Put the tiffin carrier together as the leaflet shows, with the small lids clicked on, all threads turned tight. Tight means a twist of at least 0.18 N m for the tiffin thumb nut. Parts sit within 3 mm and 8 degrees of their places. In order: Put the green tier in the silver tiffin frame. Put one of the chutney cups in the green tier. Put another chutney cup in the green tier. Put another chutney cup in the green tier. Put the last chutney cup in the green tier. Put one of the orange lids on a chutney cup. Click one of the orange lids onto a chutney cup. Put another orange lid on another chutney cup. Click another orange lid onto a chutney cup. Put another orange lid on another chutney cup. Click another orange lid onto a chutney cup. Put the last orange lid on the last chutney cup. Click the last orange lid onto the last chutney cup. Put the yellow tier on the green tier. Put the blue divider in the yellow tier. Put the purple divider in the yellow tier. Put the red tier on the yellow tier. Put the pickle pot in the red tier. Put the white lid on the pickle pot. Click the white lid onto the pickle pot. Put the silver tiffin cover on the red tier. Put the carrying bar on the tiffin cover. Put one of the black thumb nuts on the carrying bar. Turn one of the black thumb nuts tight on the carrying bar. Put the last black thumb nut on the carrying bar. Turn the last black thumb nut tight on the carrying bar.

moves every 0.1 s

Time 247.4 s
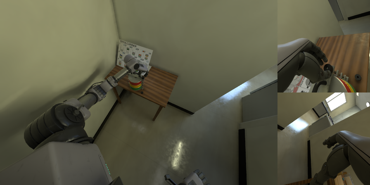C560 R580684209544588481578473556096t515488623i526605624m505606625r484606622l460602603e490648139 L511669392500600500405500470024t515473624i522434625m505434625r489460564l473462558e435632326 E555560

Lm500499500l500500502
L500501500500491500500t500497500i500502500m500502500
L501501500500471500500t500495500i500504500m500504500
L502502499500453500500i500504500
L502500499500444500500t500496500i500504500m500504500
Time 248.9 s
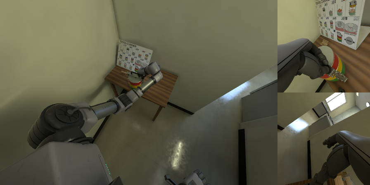C560 R580684210544588481578473556096t515488623i526605624m505606625r484606622l460602603e490648139 L512670393501600501563500422002t515460624i521443625m505444625r489460566l473462560e477637311 E555560

L499507497499552501500t501504501
L497507496500562501500t500505501m500497501
L497507496500564501500
L497507496500565501500t498506501m500497501
L496507497500563500500m500497501
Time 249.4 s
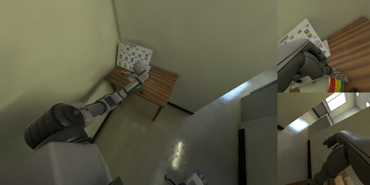C560 R580684209544588481578473556096t515488623i526605624m505606625r484606622l460602603e490648138 L512670392500600500461500408004t517462624i521442625m505443625r489460566l473462560e450643311 E555560

L495507497499563500500t497506502
L495507498499563500500t496506502
L495507499500563500500t497501500i500502499m500501500
L495507499500561500500t498493497i500505498m500505498r500500497l500500498
L496508499500561500500t500487495i499507497m500507497
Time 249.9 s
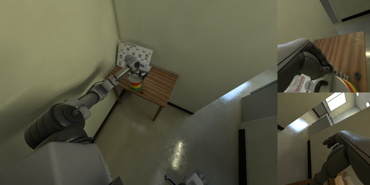C560 R580684210544588481578473556096t515488623i526605624m505606625r484606622l460602603e490648138 L511670392499600500402499481003t517462623i521442625m505444624r489460565l473462559e437631327 E555560

L498506499500556499500t499491497i499507498m500504498r500500497l500500497
L497500498499535499500r500500497
L496497498499508500500t500496499i499506499m500502500r500500497l500500498
L497497499500480500500t499509503i500499500m500495502r500500504l500500503
L499497500501478500500i500499500m500495502
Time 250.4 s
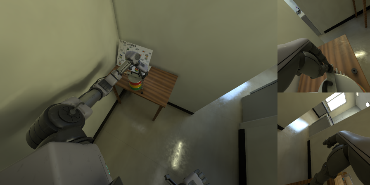C560 R580684209544588481578473556096t515488623i526605624m505606625r484606622l460602603e490648139 L510670392499600500401499514000t515459623i521444625m505445624r489460564l473462558e445626332 E555560

hold
hold
hold
hold
hold
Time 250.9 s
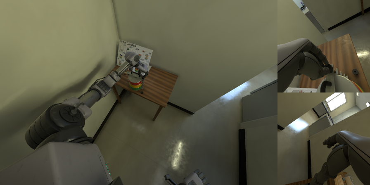C560 R580684209544588481578473556096t515488623i526605624m505606625r484606622l460602603e490648139 L511669392500600500401500511006t515464624i521442625m505443625r489460566l473462559e442627331 E555560

L500500500
hold
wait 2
L500500500499477500500
L501501499499455500500
L501501497500444499500
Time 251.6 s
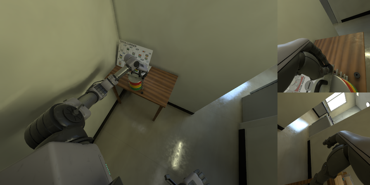C560 R580684209544588481579473556096t515488623i526605624m505606625r484606622l460602603e490648139 L510670392499600499404499471006t515464624i521442625m505443625r489460566l473462559e436630327 E555560

L502500498500443499500
L503499500501442499500
L502500501501442500500
L502500501500442500500
L502500501500443501500
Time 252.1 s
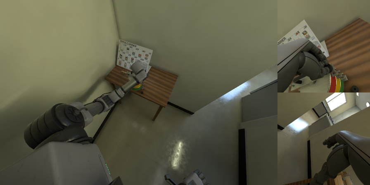C560 R580684209544588481579473556096t515488623i526605624m505606625r484606622l460602603e490648139 L511670392501600499465499406006t515464624i521442625m505443625r489460566l473462559e446643313 E555560

L502499501500442501500
L502500501500443501500
L501500501500442502500
L501500501500446502500
L501503500501466502500
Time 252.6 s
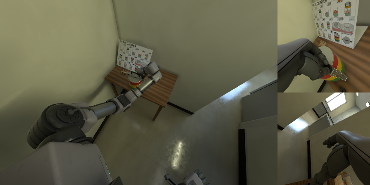C560 R580684209544588481578473556096t515488623i526605624m505606625r484606622l460602603e490648139 L512670393501600500566499425006t515464624i521442625m505443625r489460566l473462559e474638311 E555560

L500507500500491501500
L499507499500522501500
L499506497500547500500
L499505496500561500500m500498502
L498505496500564500500m500497503
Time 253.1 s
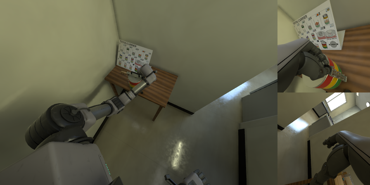C560 R580684209544588481579473556096t515488623i526605624m505606625r484606622l460602603e490648139 L512671392501600500510500401005t516464624i521442625m505446623r489460566l473462559e464643309 E555560

L497505497500563500500m500496503
L497505497500563500500m500495504
L497505498500563500500t498499501m500494504
L496506498500563500500m500493504
L496506499500563500500m500492504
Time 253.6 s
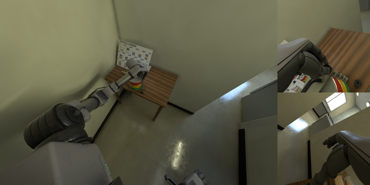C560 R580684209544588481578473556096t515488623i526605624m505606625r484606622l460602603e490648138 L512671391499600500415499447004t516464625i521442625m505446624r489460566l473462559e437637320 E555560

L496506500500560500500t498499500m500491504
L496506501500559499500t497499499m500490504
L497506502500558499500
L498502501500541499500i500501500m500490505
L500498499t497501500m500490505
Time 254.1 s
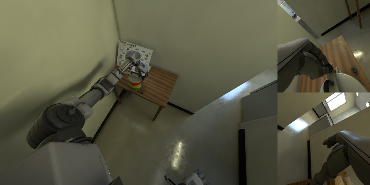C560 R580684210544588481578473556096t515488623i526605624m505606625r484606622l460602603e490648138 L510670392500600500405500531006t514463624i522440626m505443625r489460566l473462559e447625332 E555560

L499497498499486500500t500501500m500490504
L500499499499459500500t501501500
L500501498500445500500t502501500m500501499
L502500498500441499500m500506497
L504499499501440499500m500507497
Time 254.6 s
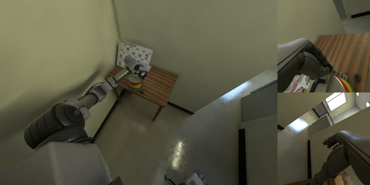C560 R580684209544588481579473556096t515488623i526605624m505606625r484606622l460602603e490648139 L511670392500600499411499455009t515464624i521443626m505438627r489460566l473462559e435632325 E555560

L503499500501439499500m500506498
L502500500501437500500
L502500500500438500500
L502499501500438501500
L502499501500438502500
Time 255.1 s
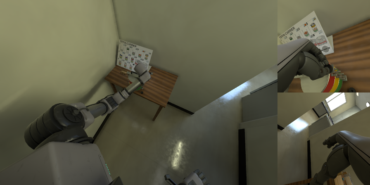C560 R580684209544588481578473556096t515488623i526605624m505606625r484606622l460602603e490648139 L511670392501600499501499400006t515464624i521443626m505443625r489460566l473462559e453644311 E555560

L502499501500437502500
L502499501500439502500
L501502501501454502500
L500506500501477502500
L499508498500509501500
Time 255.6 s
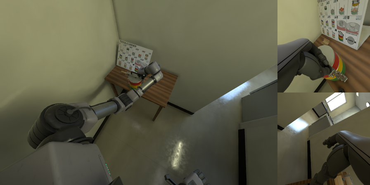C560 R580684210544588481578473556096t515488623i526605624m505606625r484606622l460602603e490648139 L512670393500600501568500427005t515464624i521444625m505444625r489460566l473462559e477636311 E555560

L499507497499539500500i500499500
L499507496499557500500
L499507496500562501500t500499500i500497501m500497501
L499506496500563501500
L498506496499563500500
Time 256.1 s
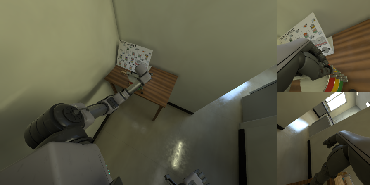C560 R580684209544588481578473556096t515488623i526605624m505606625r484606622l460602603e490648138 L512671392500600500475501403005t515465625i521445624m505444624r489460566l473462559e454644310 E555560

L497506496499564500500t500498500i500496502m500497502
L497507497500563500500i500495502m500496502
L496507498500562500500
L496507498499562500500t500497499i500494501
L496507499499561501500t499497499
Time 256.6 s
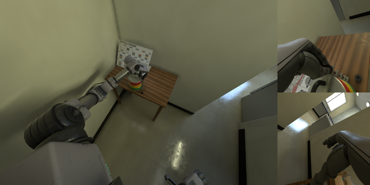C560 R580684210544588481578473556096t515488623i526605624m505606625r484606622l460602603e490648138 L511671392500600500402500478006t516464625i521443625m505443625r489460566l473462559e435633325 E555560

L497507500500559500500
L498505498500549499500i500496502
L498500497500528499500t500499500
L499498496t500501500m500497502
L499498498500502501500i500501500
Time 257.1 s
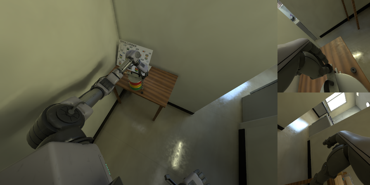C560 R580684209544588481578473556096t515488623i526605624m505606625r484606622l460602603e490648139 L510670392501600500405501532007t515462624i522439627m505441626r489460566l473462559e448624333 E555560

Li500503499m500499501
Li500503499
Li500502499m500502499
L501500500500489500500
L501500500500466500500m500502499
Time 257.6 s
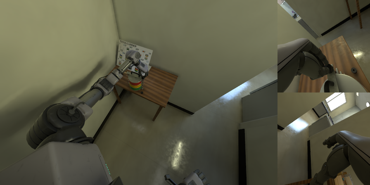C560 R580684210544588481578473556096t515488623i526605624m505606625r484606622l460602603e490648139 L511670392500600500402500521006t514463624i521442625m505442626r489460566l473462559e447625333 E555560

L501500499500447500500m500501499
L501501498500441499500
L503500499500440499500
L503500500500439499500
L503499500501438500500
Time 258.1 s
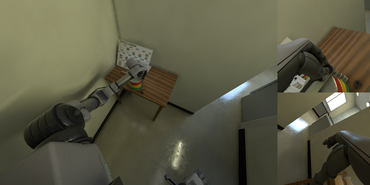C560 R580684209544588481579473556096t515488623i526605624m505606625r484606622l460602603e490648139 L511670392500600499426499433006t514463624i521442625m505442625r489460566l473462559e437637320 E555560

L502500500501438500500
L502500501500437500500
L501500501500438501500
L501499501500437502500
L502500501500438502500
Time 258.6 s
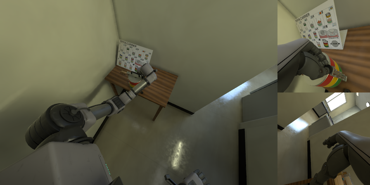C560 R580684209544588481578473556096t515488623i526605624m505606625r484606622l460602603e490648139 L512670392502600499537499407006t515463624i521442625m505442625r489460566l473462559e465642309 E555560

L501501501500447502500
L501505500500469502500
L500508499500499501500
L499507498500531501500
L499506497499553500500
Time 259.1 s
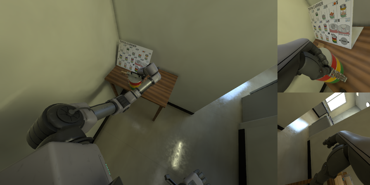C560 R580684209544588481578473556096t515488623i526605624m505606625r484606622l460602603e490648139 L512671393501600500546500411005t515464624i521442625m505445624r489460566l473462559e473639310 E555560

L498505497500561500500
L498505497500563500500m500497502
L497505497500563501500m500496503
L497505498500563500500m500495503
L496505498500564500500
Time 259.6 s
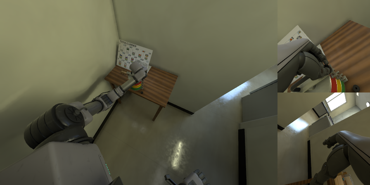C560 R580684209544588481578473556096t515488623i526605624m505606625r484606622l460602603e490648138 L512671392500600499441499419006t516465624i521442625m505446624r489460566l473462559e444642314 E555560

L496505499500563500500t499498500m500494504
L496505500500561499500m500493504
L496505501500561499500
L496506502500559499500t497497500m500492504
L497505502500555499500m500492504
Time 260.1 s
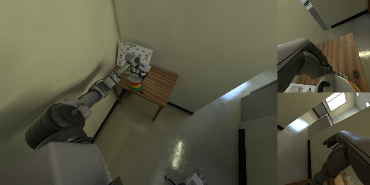C560 R580684209544588481578473556096t515488623i526605624m505606625r484606622l460602603e490648139 L511671392499600500401499512005t517464625i521442625m505444624r489460566l473462559e441628330 E555560

L499500501500535499500t496498499m500491504
L500497500500509499500t495499499m500492504
L500497499500478500500m500492504
L500499499500454500500t501501500m500498501
L500500498500443500500m500505498
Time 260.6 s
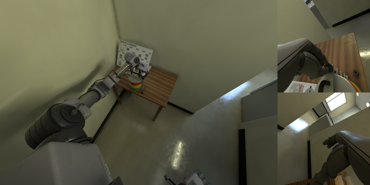C560 R580684209544588481579473556096t515488623i526605624m505606625r484606622l460602603e490648139 L511670392499600499401499490008t514463624i521442625m505437628r489460566l473462559e440628330 E555560

L502500498500441499500t502501500m500506497
L503499499501439499500
L503500500501439499500m500502499
L503500500501439500500
L503499501500437500500
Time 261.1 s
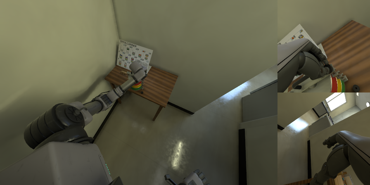C560 R580684209544588481579473556096t515488623i526605624m505606625r484606622l460602603e490648139 L512670392501600499464499407006t515463624i521442625m505442626r489460566l473462559e444642314 E555560

L502499501500438501500
L501500501500438502500
L501500501500438502500
L501500501500440502500
L501503500500459502500
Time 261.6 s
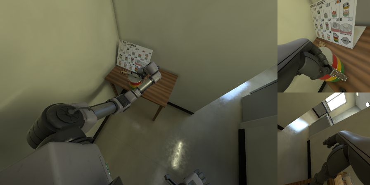C560 R580684209544588481578473556096t515488623i526605624m505606625r484606622l460602603e490648139 L512670393501600500564499423006t515463624i521442625m505442626r489460566l473462559e474638311 E555560

L501507499500486501500
L499507498500519501500
L499506497499546501500
L499505497500559500500
L499505497500563500500m500497502
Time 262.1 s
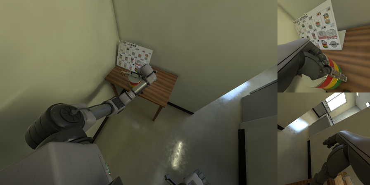C560 R580684209544588481578473556096t515488623i526605624m505606625r484606622l460602603e490648139 L512671393501600500524500403005t516464624i521442625m505445624r489460566l473462559e464643309 E555560

L498505497500563500500m500496502
L497505497500564500500t499499500m500495503
L497505498500563500500
L497505499500563500500t498499500m500494503
L496505500500563500500m500493504
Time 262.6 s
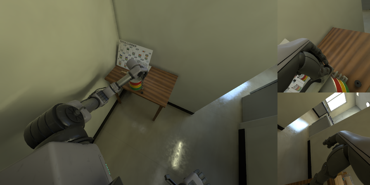C560 R580684209544588481578473556096t515488623i526605624m505606625r484606622l460602603e490648138 L512671392500600499417499444006t516465625i521442625m505445624r489460566l473462559e438638319 E555560

L496505500500561500500t498498500
L496505502500560499500t497498500m500492504
L497506503500560499500m500492504
L498502501500543498500m500491504
L499498500500522499500t496499500
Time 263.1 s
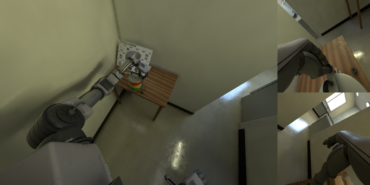C560 R580684209544588481578473556096t515488623i526605624m505606625r484606622l460602603e490648139 L511671392500600500404500527005t515463625i521441626m505444624r489460566l473462559e447625332 E555560

L499496499t497499499m500492504
Lt500501500i500503499m500494503
Lt502501500i500501500m500498501
Lm500504498
Lm500506497
